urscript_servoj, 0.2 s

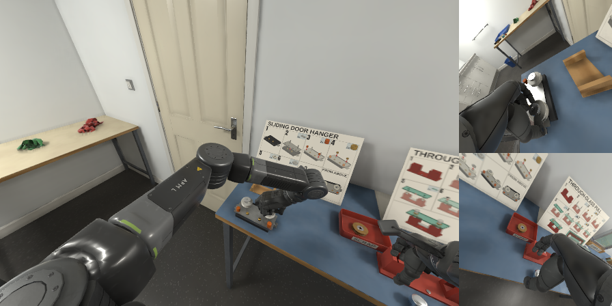R joints 86 56 -87 127 -130 86 -96, 437 -210 136, 0 0 -100, 98 -19 0, 56, tips 15 11 124, 24 82 125, 6 82 125, -10 40 66, -21 39 59. L joints 88 10 -105 70 81 -110 164, 496 126 43, 1 1 -100, 24 -97 -1, 16, tips 17 -25 107, 17 -68 108, 7 -44 74, -10 -40 66, -21 -39 59. Torso joints 326. Base. Camera 79 45 578, 71 44 -54, 52 -85 -1
servoj([1.4973, 0.9782, -1.5138, 2.2234, -2.2620, 1.5022, -1.6837]) # right
rq_move(107) # right
set_thumb([0.015, 0.011, 0.124]) # right
set_index([0.024, 0.082, 0.125]) # right
set_middle([0.006, 0.082, 0.125]) # right
set_ring([-0.010, 0.040, 0.066]) # right
set_little([-0.021, 0.039, 0.059]) # right
servoj([1.5274, 0.1810, -1.8323, 1.2262, 1.4156, -1.9167, 2.8550]) # left
rq_move(214) # left
set_thumb([0.017, -0.025, 0.107]) # left
set_index([0.017, -0.068, 0.108]) # left
set_middle([0.007, -0.044, 0.074]) # left
set_ring([-0.010, -0.040, 0.066]) # left
set_little([-0.021, -0.039, 0.059]) # left
set_torso([0.326])
set_base([0.000, 0.000, 0.0000])

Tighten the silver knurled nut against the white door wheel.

rq_move(106) # right
set_index([0.023, 0.082, 0.125]) # right
set_little([-0.021, 0.040, 0.058]) # right
servoj([1.5304, 0.1841, -1.8367, 1.2384, 1.4062, -1.9113, 2.8379]) # left
rq_move(228) # left
set_thumb([0.017, -0.030, 0.107]) # left
set_index([0.017, -0.063, 0.108]) # left
set_ring([-0.010, -0.040, 0.065]) # left
